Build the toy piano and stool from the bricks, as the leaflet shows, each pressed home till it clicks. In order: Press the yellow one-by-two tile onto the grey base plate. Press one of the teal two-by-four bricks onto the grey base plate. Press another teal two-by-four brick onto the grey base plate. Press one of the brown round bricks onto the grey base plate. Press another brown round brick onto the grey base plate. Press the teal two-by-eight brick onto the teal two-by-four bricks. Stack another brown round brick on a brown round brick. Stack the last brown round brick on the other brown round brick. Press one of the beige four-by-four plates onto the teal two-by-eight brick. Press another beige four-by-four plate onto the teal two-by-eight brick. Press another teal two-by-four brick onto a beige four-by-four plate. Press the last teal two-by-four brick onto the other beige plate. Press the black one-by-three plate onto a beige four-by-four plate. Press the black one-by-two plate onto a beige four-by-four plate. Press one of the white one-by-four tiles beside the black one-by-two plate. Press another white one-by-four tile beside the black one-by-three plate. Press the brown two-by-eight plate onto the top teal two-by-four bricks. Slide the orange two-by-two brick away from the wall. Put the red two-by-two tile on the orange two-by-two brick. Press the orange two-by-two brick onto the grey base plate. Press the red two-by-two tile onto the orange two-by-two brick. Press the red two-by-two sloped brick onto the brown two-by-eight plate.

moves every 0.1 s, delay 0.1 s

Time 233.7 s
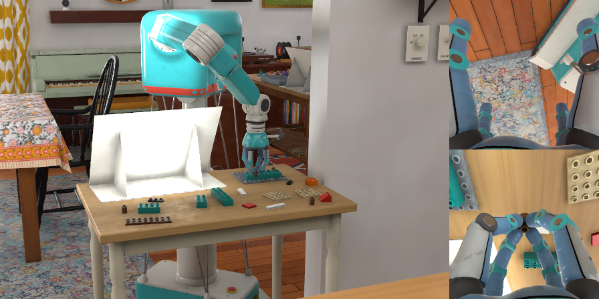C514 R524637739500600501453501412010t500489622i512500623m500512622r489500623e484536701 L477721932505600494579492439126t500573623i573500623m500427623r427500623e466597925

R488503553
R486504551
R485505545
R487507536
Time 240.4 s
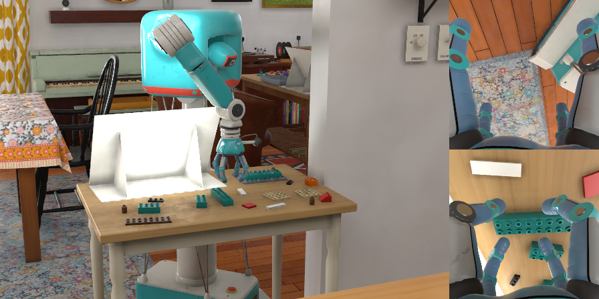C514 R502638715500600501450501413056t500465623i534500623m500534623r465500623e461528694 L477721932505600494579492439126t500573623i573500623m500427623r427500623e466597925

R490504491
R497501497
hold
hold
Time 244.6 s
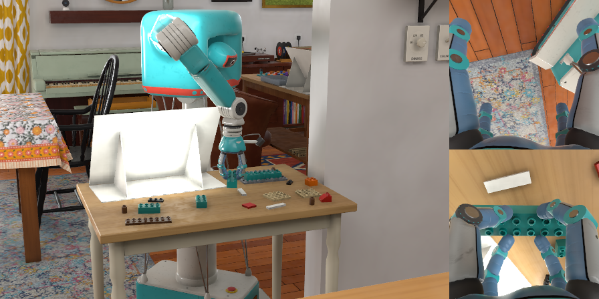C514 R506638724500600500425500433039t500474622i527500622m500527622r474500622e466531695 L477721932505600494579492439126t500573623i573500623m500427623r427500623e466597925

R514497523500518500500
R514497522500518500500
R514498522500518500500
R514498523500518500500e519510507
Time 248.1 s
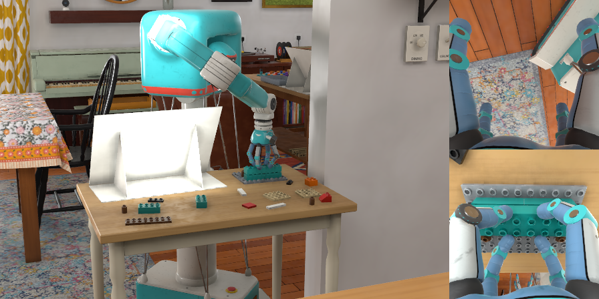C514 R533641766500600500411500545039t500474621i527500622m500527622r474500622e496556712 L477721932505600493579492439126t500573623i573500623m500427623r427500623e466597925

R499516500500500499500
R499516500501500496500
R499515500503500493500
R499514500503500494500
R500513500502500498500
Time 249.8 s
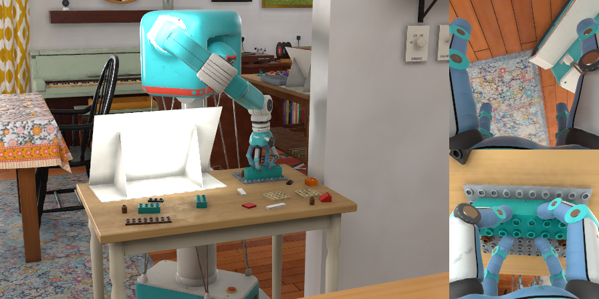C514 R533643766506600502411504545040t500474621i528500622m500527621r474500622e493557711 L477721932505600493579492439126t500573623i573500623m500427623r427500623e466597925

R499500500499500505500
R499498499t500521491i467500482m500468483r532500482
R499497499t500515495i475500488m500476489r525500488
Rt500503500i491500497m500492498r508500497
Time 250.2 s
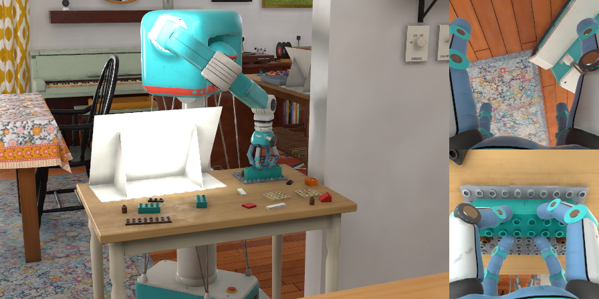C514 R533642766500600500411500545039t500474621i527500622m500527622r474500622e496555713 L477721932505600494579492439126t500573623i573500623m500427623r427500623e466597925

Rt500494502i504500501m500504501r495500501
Rt500492502i506500501m500506501r493500501
Rt500492502i507500501m500507501r492500501
Rt500494501i505500501
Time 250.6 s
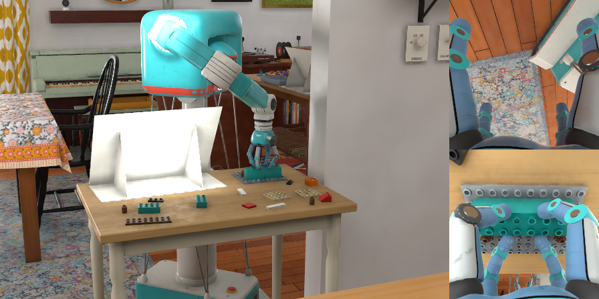C514 R533642766500600500411500545045t500471623i529500623m500529623r472500622e496555713 L477721932505600494579492439126t500573623i573500623m500427623r427500623e466597925

Rt500499500i501500500m500502500r498500500
R499498501
R499494501r501500500
R500488500t500501500
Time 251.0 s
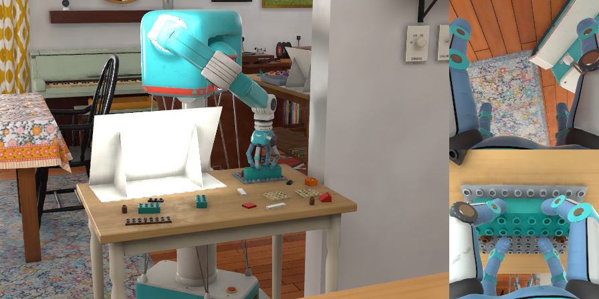C514 R532642766500600500411500545054t500466623i533500623m500533623r467500623e496555713 L477721932505600494579492439126t500573623i573500623m500427623r427500623e466597925

R501482499
R500479500
R500485500
hold
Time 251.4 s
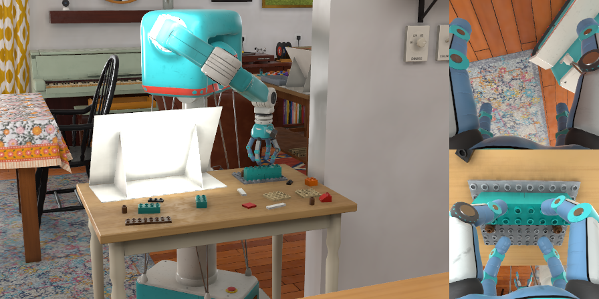C514 R533635766500600500411500545053t500467623i533500623m500533623r467500623e496551711 L477721932505600494579492439126t500573623i573500623m500427623r427500623e466597925

hold
hold
Re505493501
Re511484503
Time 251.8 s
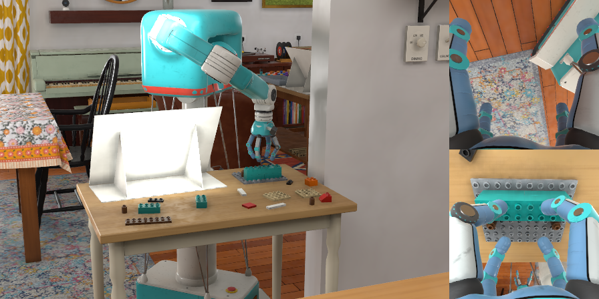C514 R533634766500600500411500545053t500467623i533500623m500533623r467500623e496550711 L477721932505600494579492439126t500573623i573500623m500427623r427500623e466597925

Re517474506
Re518472508
R500498500e518472510
Re517476512
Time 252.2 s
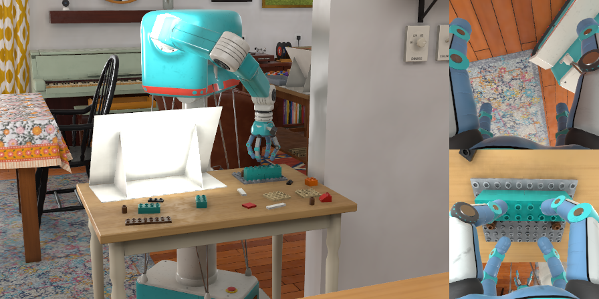C514 R533634766500600500411500545053t500467623i533500623m500533623r467500623e502541713 L477721932505600494579492439126t500573623i573500623m500427623r427500623e466597925

Re516477513
hold
hold
hold
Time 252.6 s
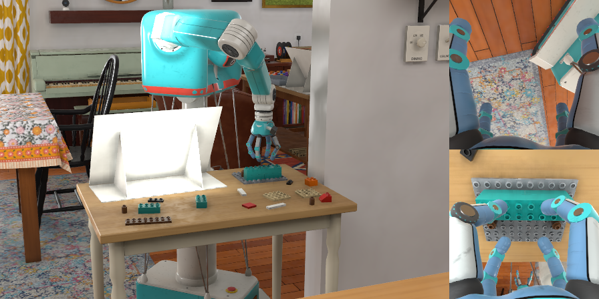C514 R533634766500600500411500545053t500467623i533500623m500533623r467500623e508532717 L477721932505600494579492439126t500573623i573500623m500427623r427500623e466597925

hold
hold
R495496485500499500500t500505500i495500500m500495500r505500500e492492491
R490493469500497500500t500512500i488500500m500488500r512500500e482486482
R486494458500496500500t500512500i488500500e474485477
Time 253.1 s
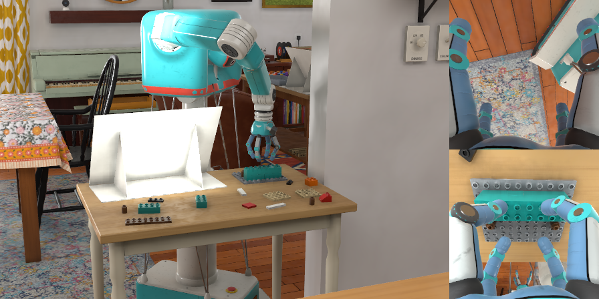C514 R532633764500600500410500544051t500468623i532500623m500532623r468500623e507531716 L477721932505600493579492439126t500573623i573500623m500427623r427500623e466597925

R483497454500496500500t500504500i494500500m500494500r506500500e470487475
R481499453500495500500t500508497i489500496m500489496r511500496e468488478
R479499453500495500500t500503500i497500500m500497500r503500500e466490479
R478499453500495500500t500506498i492500497m500493497r507500497
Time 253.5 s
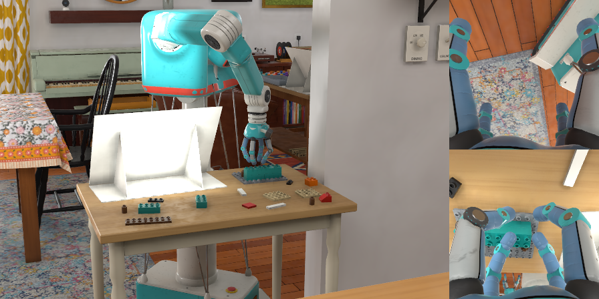C514 R525632745500600500408500538030t500478623i521500623m500522623r479500623e495525706 L477721932505600494579492439126t500573623i573500623m500427623r427500623e466597925

R476500454500495500500t500512494i484500492m500484492r516500492e460497481
R475501455500495500500t500501500i498500500m500499500r502500500e458499483
R474502455500495500500t500504499i494500498m500494498r506500498e456501485
R472502456500495501500t500493504i510500505m500509505r490500505e460501489
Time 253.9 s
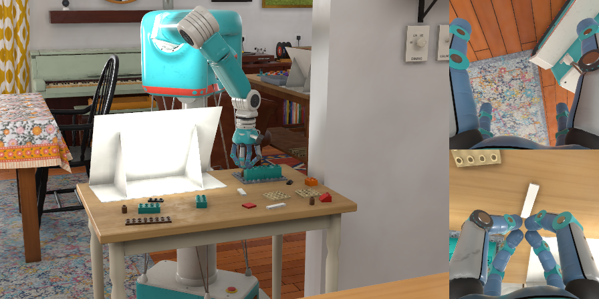C514 R515633725500600500405500531008t500489619i509500618m500510618r491500618e477523698 L477721932505600494579492439126t500573623i573500623m500427623r427500623e466597925

R471502457500495500500m500507504
R469502459500495500500e463499494
R468502460500495500500e464499496
R466502461500495500500r499500501
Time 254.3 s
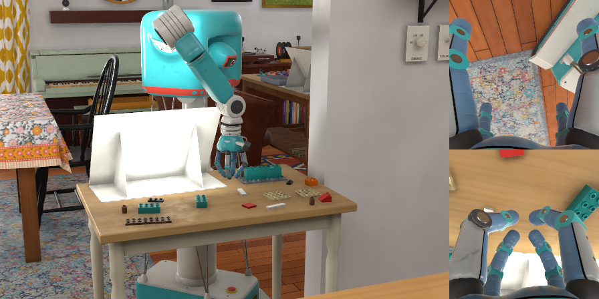C514 R502634707500600500403500524022t500482623i517500622m500518623r482500622e460522695 L477721932505600494579492439126t500573623i573500623m500427623r427500623e466597925

R466503462500494500500
R464504463500495500500
R463504464500495500500
R462504466500495500500
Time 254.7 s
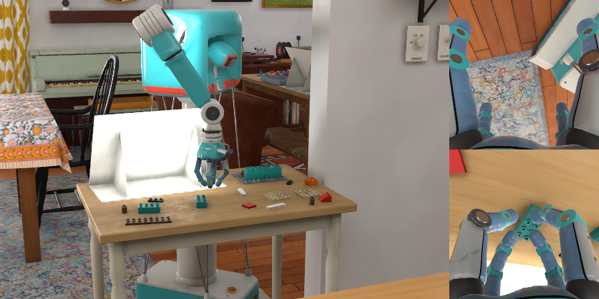C514 R487636690500600500401500517023t500482623i519500623m500519623r481500623e448521694 L477721932505600494579492439126t500573623i573500623m500427623r427500623e466597925

R462505467500495500500
R464507470500495500500
R469508475499495500500
R480506485
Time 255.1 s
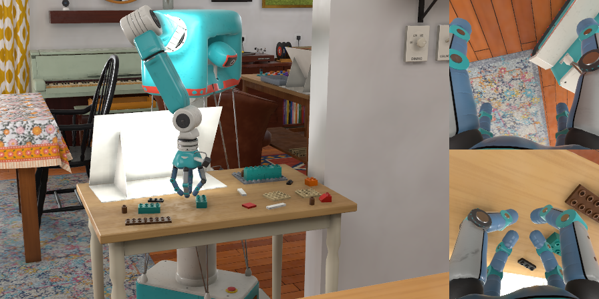C514 R471638676500600501401500510024t500482623i519500623m500519623r481500623e440522695 L477721932505600494579492439126t500573623i573500623m500427623r427500623e466597925

hold
hold
hold
hold
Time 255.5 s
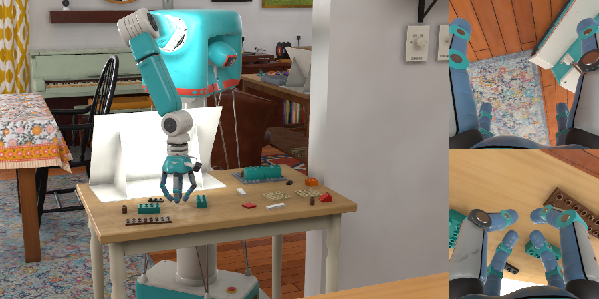C514 R466640672500600500400500508024t500482623i519500623m500519623r481500623e438524695 L477721932505600494579492439126t500573623i573500623m500427623r427500623e466597925

hold
R500499501
hold
hold
hold
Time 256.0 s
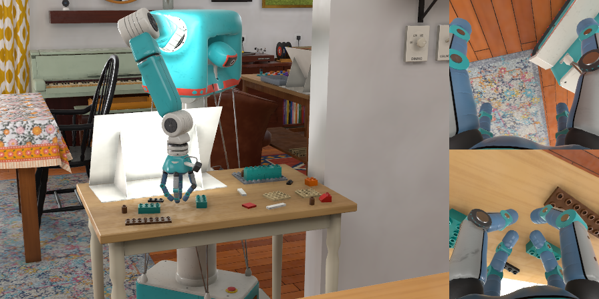C514 R466640672500600500400500508024t500482623i519500623m500519623r481500623e438524695 L477721932505600494579492439126t500573623i573500623m500427623r427500623e466597925

B500500495
B500500483
R499499500 B500500464
B500500447
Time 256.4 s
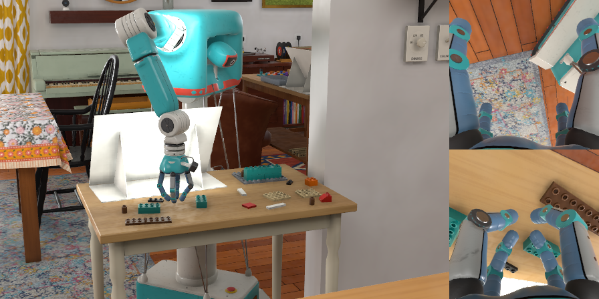C514 R461640673500600500401500510024t500482623i519500623m500519623r481500623e436524696 L480721932504600493577492437126t500573623i573500623m500427623r427500623e467597926

R498499501 L501499500 B500499438
B501499437
B501498444
B500498458
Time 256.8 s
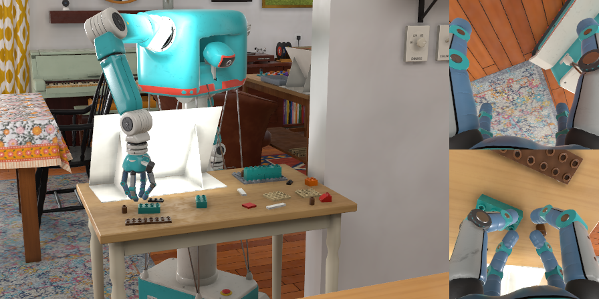C514 R434640677500600499404500526024t500482623i519500623m500519623r481500623e414523704 L495721929503600493566492425126t500573623i573500623m500427623r427500623e481597925

B499498475
R501499500
R502499499 L499499500
hold
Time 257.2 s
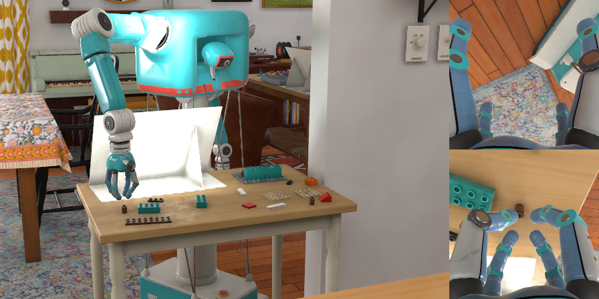C514 R425640680500600499405500532024t500482623i519500623m500519623r481500623e404523709 L500721928503600493561492421126t500573623i573500623m500427623r427500623e488597924

hold
hold
R503499500 B500500500
R506499500
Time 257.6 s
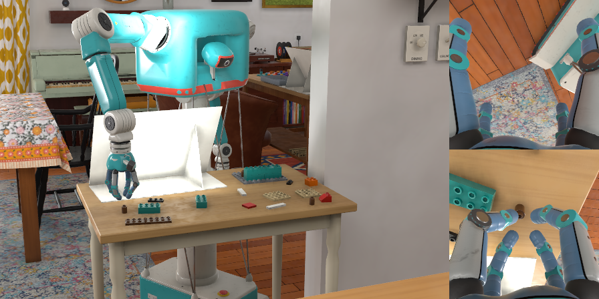C514 R425640680500600499405500532024t500482623i519500623m500519623r481500623e404523709 L500721928503600493561492421126t500573623i573500623m500427623r427500623e488597925

hold
hold
hold
hold
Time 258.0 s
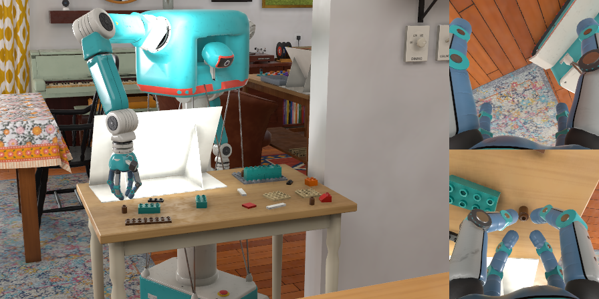C514 R427640680500600500405500532024t500482623i519500623m500519623r481500623e404524708 L500721928503600493561492421126t500573623i573500623m500427623r427500623e488597925

R499508503501499500500
R497517506
R498516505
R499510502
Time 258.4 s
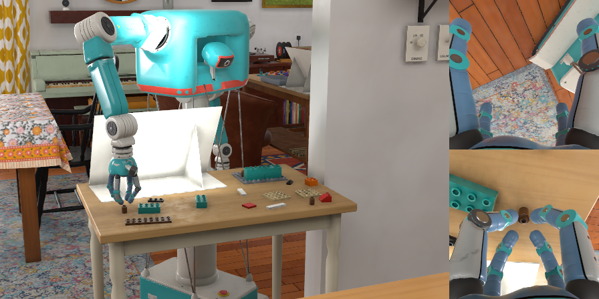C514 R426645681500600501405500531024t500482623i519500623m500519623r481500623e406526708 L500721928503600493561492421126t500573623i573500623m500427623r427500623e488597925

R500506501
R500505500
R500504500
R500503500
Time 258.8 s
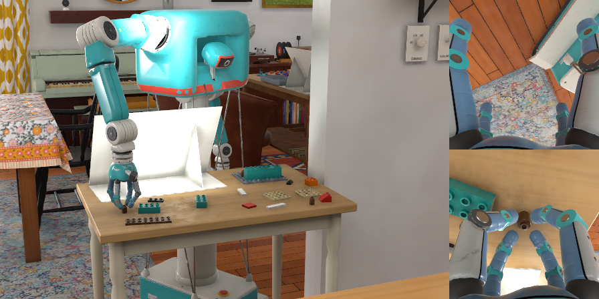C514 R426648681500600500405500531024t500482623i519500623m500519623r481500623e407529707 L500721928503600493561492421126t500573623i573500623m500427623r427500623e488597925

hold
hold
Rt500504500i497500500m500496500r504500500
Rt500505500i496500500m500495500r505500500
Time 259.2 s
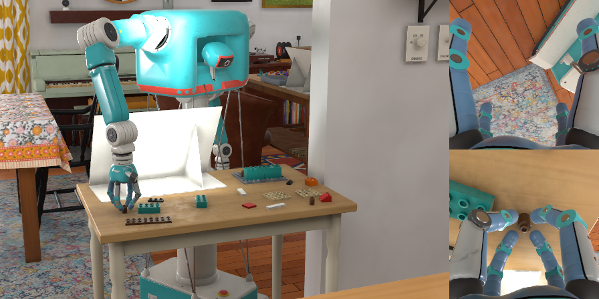C514 R426649681500600500405500531023t500482623i519500623m500519623r481500623e407530707 L500721928503600493561492421126t500573623i573500623m500427623r427500623e488597925

Rm500495500r505500500
Rt500505500i496500500m500494500r505500500
Rt500505500i496500500m500494500r505500500
Rt500501500i496500501m500499500r506500500
